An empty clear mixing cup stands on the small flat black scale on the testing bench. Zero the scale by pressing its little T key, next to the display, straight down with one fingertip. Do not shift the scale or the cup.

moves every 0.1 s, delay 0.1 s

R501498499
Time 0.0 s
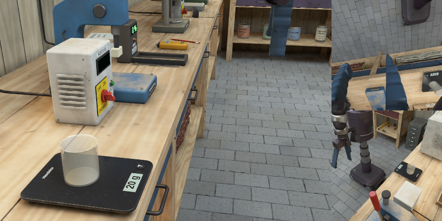C523 R567560468500600500481500402116e587455419

R495498496501501501500
R487500490501502502500
R477502483501503503500
R468505476502504505500
R462505474503504506500
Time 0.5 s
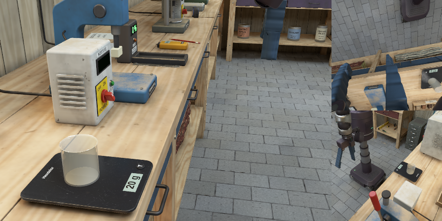C523 R560562463497600501477500403116e585454417

R458505471503505507500
R458506472502506507500
R458508471502505507500
R457509471503505507500
R458509471503505507500
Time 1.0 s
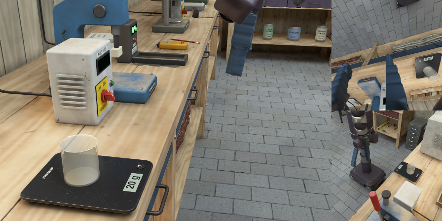C523 R536566449486599508468503405116e576451407

R458510471503505508500
R458510472502506508500
R459512471502506507500
R458513472503505508500
R459515472503505508500
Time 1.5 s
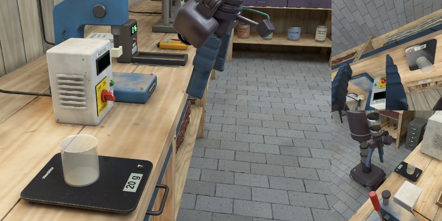C523 R513574434476596514458502410116e563454395

R460517473503505507500
R461521474503505507500
R463525473503505508500
R468526477503505508500
R476524483502504506500
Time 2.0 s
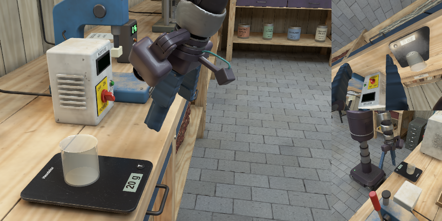C523 R492586420466592522449501414116e548465383

R484522488502503505500
R491517494502502504500
R497509497501501503500
hold
hold
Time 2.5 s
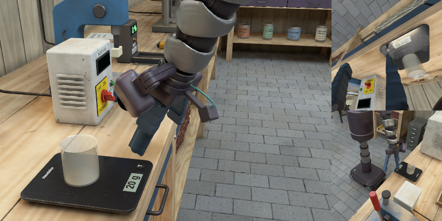C523 R485595416462589525445500417116e542476377

R499498499
R500498499
hold
hold
hold
R502496499
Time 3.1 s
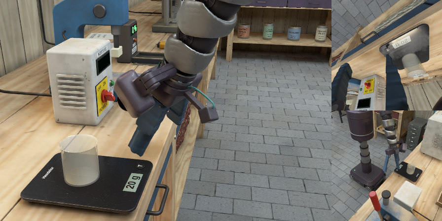C523 R485595416462589526445500417116e542476378

hold
hold
hold
R499501499
R497505499
R498508498
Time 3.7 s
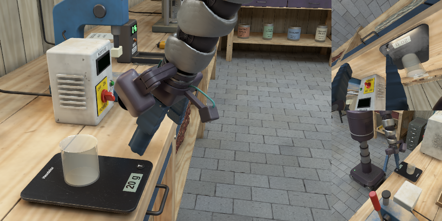C523 R485595416462589526445500417116e542476377

R500509498
R501510498
R501509498
R501508498
R501505499
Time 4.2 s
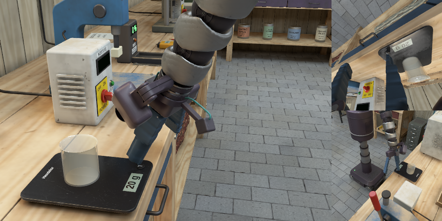C523 R484601416462589526445500417116e541481378

R501502499
hold
R501502499
hold
R501501499
R501495499
R501487499
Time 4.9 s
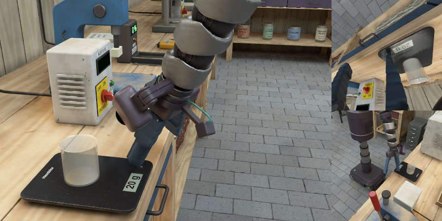C523 R484602416462589526445500417116e541482378

R503476498
R506467496
R512463492
R516459489
R523463485
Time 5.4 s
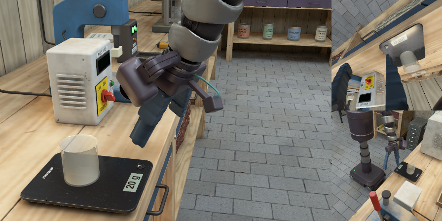C523 R487587414461588526445500417116e544470376

R525465485
R524474484
R520478487
R515485491
R510489494
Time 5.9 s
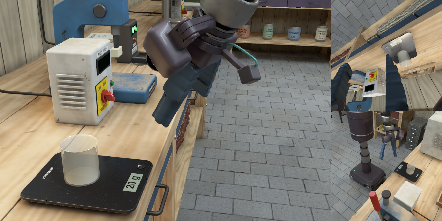C523 R498573406460588526445500417116e553453371

R508494496
R505496497
hold
hold
hold
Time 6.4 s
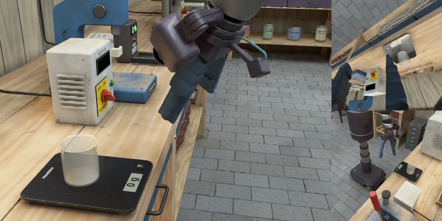C523 R501571405461589526445500417116e554449369

hold
hold
hold
hold
hold
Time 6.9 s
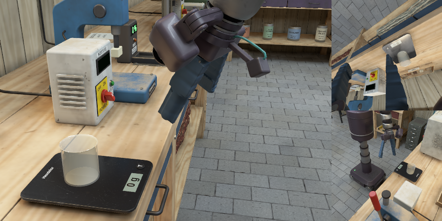C523 R501571405462589526445500417116e554449369

hold
hold
hold
hold
hold
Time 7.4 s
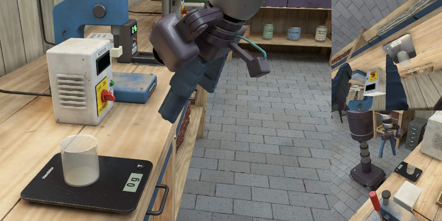C523 R501571405462589526445500417116e554449369

done
